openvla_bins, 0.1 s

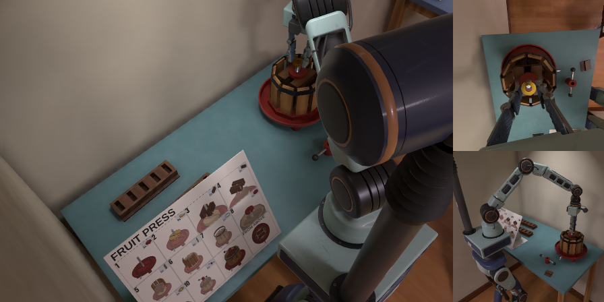R 224 -288 1292, 7 57 82, 80 45 -38, 35. Base. Camera 1919, -7 -57 -82

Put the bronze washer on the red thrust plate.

128 128 128 128 128 128 46 128 128 128
